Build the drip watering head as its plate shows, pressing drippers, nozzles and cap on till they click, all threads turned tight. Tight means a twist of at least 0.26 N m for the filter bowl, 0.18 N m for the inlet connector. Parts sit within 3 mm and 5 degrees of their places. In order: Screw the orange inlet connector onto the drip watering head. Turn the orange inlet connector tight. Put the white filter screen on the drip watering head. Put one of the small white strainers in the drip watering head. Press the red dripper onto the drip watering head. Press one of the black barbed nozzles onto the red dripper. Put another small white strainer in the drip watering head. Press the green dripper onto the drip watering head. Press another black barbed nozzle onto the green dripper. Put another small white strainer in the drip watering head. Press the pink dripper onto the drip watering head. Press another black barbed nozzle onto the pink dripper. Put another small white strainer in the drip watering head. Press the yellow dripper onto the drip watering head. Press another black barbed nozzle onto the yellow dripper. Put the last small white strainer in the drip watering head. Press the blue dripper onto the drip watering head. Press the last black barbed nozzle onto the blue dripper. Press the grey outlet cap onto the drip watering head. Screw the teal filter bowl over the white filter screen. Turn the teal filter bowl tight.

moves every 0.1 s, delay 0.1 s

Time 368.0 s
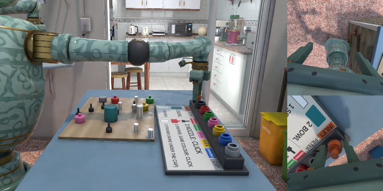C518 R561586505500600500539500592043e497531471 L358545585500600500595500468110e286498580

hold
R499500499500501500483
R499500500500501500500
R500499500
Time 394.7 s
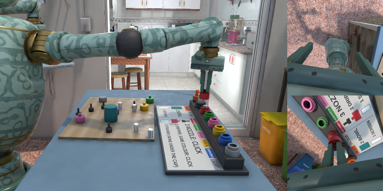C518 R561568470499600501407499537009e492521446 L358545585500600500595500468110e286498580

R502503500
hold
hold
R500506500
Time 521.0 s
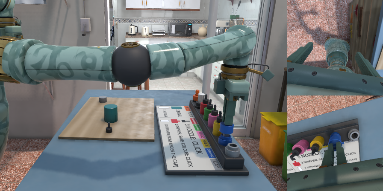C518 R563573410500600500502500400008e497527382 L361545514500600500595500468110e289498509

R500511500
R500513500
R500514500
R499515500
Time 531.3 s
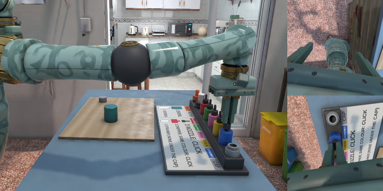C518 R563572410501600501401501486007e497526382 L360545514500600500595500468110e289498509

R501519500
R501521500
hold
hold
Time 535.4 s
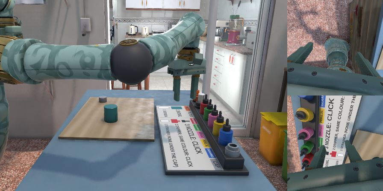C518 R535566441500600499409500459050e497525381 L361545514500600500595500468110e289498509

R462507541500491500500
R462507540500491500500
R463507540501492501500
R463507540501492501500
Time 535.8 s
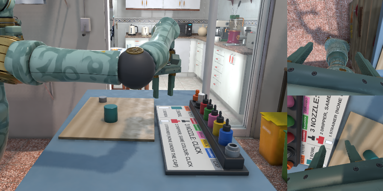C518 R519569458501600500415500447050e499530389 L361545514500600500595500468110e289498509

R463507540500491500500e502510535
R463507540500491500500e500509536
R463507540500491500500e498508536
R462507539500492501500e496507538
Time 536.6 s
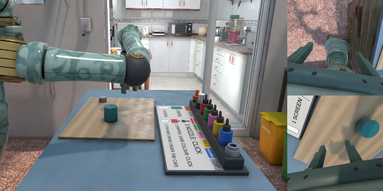C518 R487575492500600500431500427050e497537420 L361545514500600500595500468110e289498509

R463507539500492500500e484500541
R463507539501491500500
R463508539501491500500
R463509539501491500500e475499539
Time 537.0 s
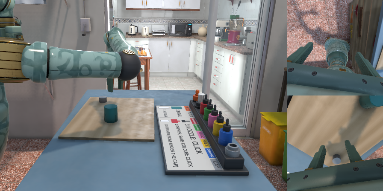C518 R471579509500600500441500419050e490537438 L361545514500600500595500468110e289498509

R466512536501491500500e475498535
R472513530501492501500
R480515522501493501500
R488515513501494500500
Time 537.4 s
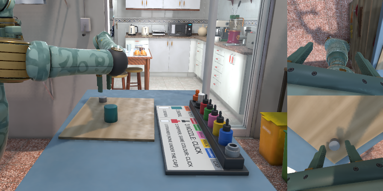C518 R458584523500600500451500413050e479537453 L360545514500600500595500468110e289498509

R495511506
R498505501500499500500
hold
hold
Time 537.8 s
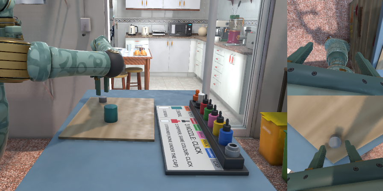C518 R456588526500600500455500411050e475540457 L361545514500600500595500468110e289498509

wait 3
R501499499
hold
hold
R500500499
R500506499
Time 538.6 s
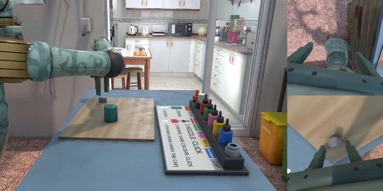C518 R456588526500600500455500411050e475540457 L361545514500600500595500468110e289498509

R500512499
R501515499
R501514499500500500495
R500511500
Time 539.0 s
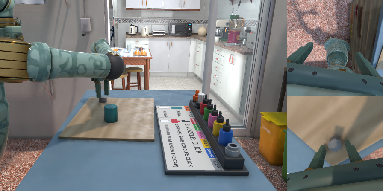C518 R456592526500600500455500411050e475542456 L361545514500600500595500468110e289498509

R500507500
R500504499
hold
hold
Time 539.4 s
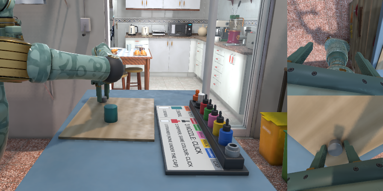C518 R456596526500600500455500411045e475544456 L361545514500600500595500468110e289498509

R499499500501500500481
hold
R500499500500500500500
hold
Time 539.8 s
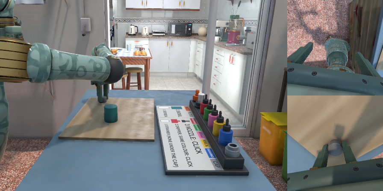C518 R456596526500600500455500411035e475544456 L361545514500600500595500468110e289498509

hold
hold
R500489498
R502479494500501500500
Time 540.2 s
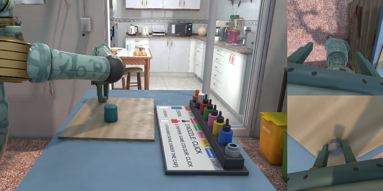C518 R456596526500600500455500411035e475544456 L361545514500600500595500468110e289498509

R506473485500502500500
R512472474500502500500
R518476463500503500500
R522481455499503500500
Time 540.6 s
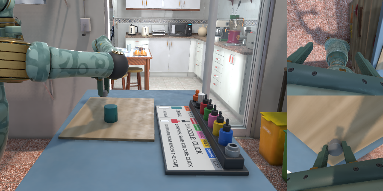C518 R459586520500600501453501412035e481539451 L360545514500600500595500468110e289498509

R524488451499503500500
R525492451499503500500
R527494451499503501500
R528495451499503500500
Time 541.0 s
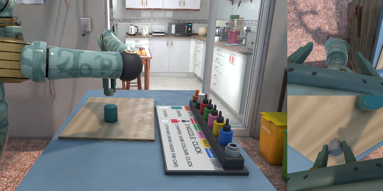C518 R469580501501600501449501414035e492537433 L361545514500600500595500468110e289498509

R529496451499502500500
R530495452499502500500
R530495452499503500500
R531496453499503500500
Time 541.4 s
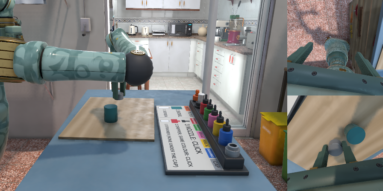C518 R481578481500600501446501416035e499534411 L361545514500600500595500468110e289498509

R532496454499503500500
R533495455500503500500
R534495456500503500500
R534495456
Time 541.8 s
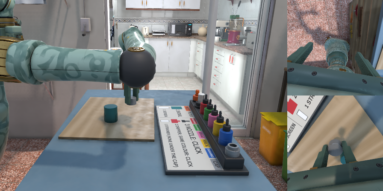C518 R495576461500600500443500418035e499529389 L361545514500600500595500468110e289498509

R535495457499502500500
R535495458500503500500
R536496459500503499500
R537495459500503499500
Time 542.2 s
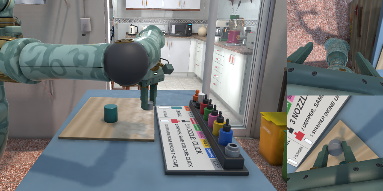C518 R510574443499600500440500420035e494524373 L361545514500600500595500468110e289498509

R538495460500503500500e490495481
R539495461500503500500
R540495462499503499500
R540495463499503499500
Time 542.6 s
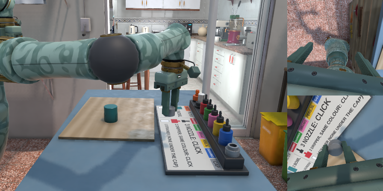C518 R526572426499600501436500423035e490521364 L361545514500600500595500468110e289498509

R541495463500503499500
R541496464500502499500
R542497465500502499500
R542499467500503499500e510506515
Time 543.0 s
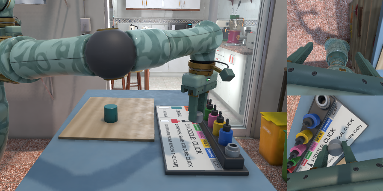C518 R544570410499600501433500425035e489518363 L361545514500600500595500468110e289498509

R538503472499503499500
R532506477499503499500
R522510484
R513512491500502500500
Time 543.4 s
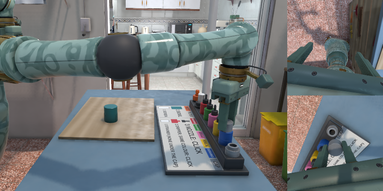C518 R560571397500600500430500428035e493521370 L361545514500600500595500468110e289498509

R506508497
hold
hold
hold
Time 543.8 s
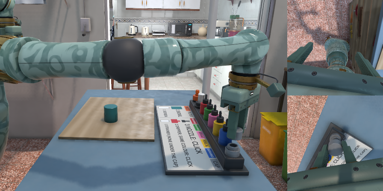C518 R563574395500600500429500429035e494523373 L361545514500600500595500468110e289498509

hold
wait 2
R499500501
hold
hold
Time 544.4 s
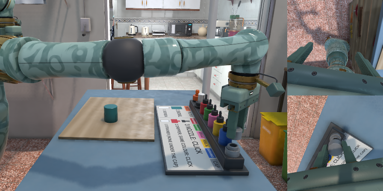C518 R563575395500600500429500429035e494523374 L361545514500600500595500468110e289498509

hold
R500505499
R500510499
R500512499
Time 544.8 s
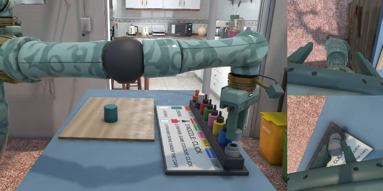C518 R563576395500600500429500429035e494523373 L361545514500600500595500468110e289498509

R500511499
R500510499
R500511500
R500512500
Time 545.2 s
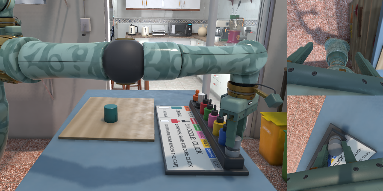C518 R563581395500600500429500429035e494524373 L361545514500600500595500468110e289498509

R499513500
R500515500
R500518501
R500518501
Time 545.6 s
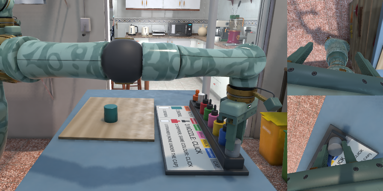C518 R563583395501600501429501430035e494524374 L360545514500600500595500468110e289498509

R500517501
R500513501499499501500
R499509501
R499508501
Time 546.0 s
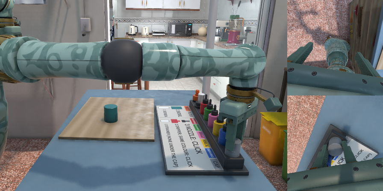C518 R563583395501600501429501430035e494524373 L360545514500600500595500468110e289498509

hold
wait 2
R500503500
R500499500
R500498500
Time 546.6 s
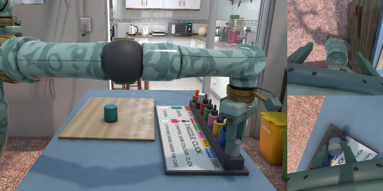C518 R563583395501600501429501430035e494524373 L360545514500600500595500468110e289498509

hold
hold
R500499500500500500500
hold
hold
hold
R500500500
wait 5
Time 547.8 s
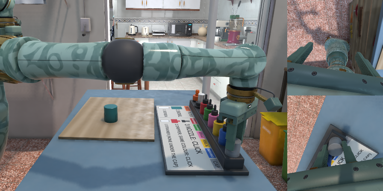C518 R563583395501600501429501430035e494523373 L361545514500600500595500468110e289498509

hold
hold
hold
R500500500500500500513
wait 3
R499494499500498500500
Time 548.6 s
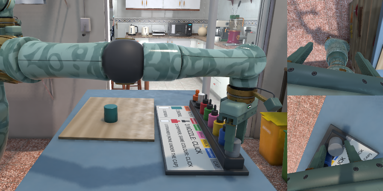C518 R564583395501600501429501430048e494524373 L361545514500600500595500468110e289498509

R498484500499494501500
R495473502499489501500
R488466505500484500500
R477465508500481499517
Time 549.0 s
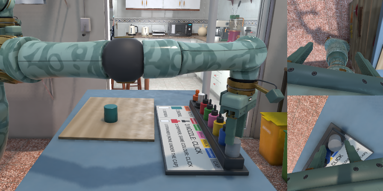C518 R563577395500600500435500424048e494522373 L361545514500600500595500468110e289498509

R464470513500480500500
R455480518500480500500e483487472
R450490522500480501500e483493474
R449498524500481501500
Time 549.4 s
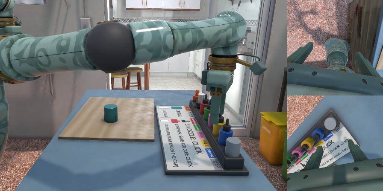C518 R549564401501600500460500408065e488515362 L361545514500600500595500468110e289498509

R450503526500481501500
R450505528501480501500
R451506530501480501500
R453506532500480501500e502506501
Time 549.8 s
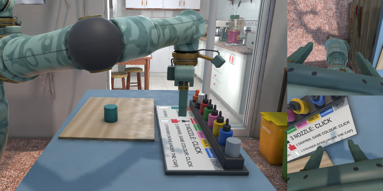C518 R528565412501600500488500401065e483514355 L361545514500600500595500468110e289498509

R454506534500480501500e507508507
R456506536500480501500e511508513
R457506537501480501500e514508519
R458506539501480501500e517510525
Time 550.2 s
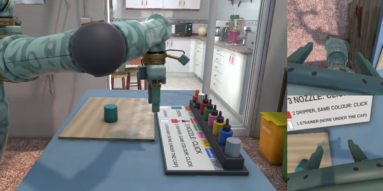C518 R509567426501600499517499401065e485516358 L361545514500600500595500468110e289498509

R460506541500480501500e520513532
R461506542500481501500
R463506543500481501500
R465506544501480501500
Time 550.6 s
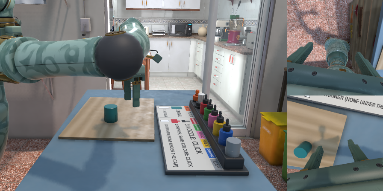C518 R492570443501600499545499410065e493521371 L361545514500600500595500468110e289498509

R467508544501480501500
R470510542500480501500
R475512537500481500500
R482513529501483500500e501511533
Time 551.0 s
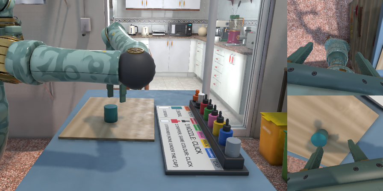C518 R478573461500600499569500427065e499532393 L361545514500600500595500468110e289498509

R489513518501486500500
R494511509501491500500
R498506503500496500500
hold
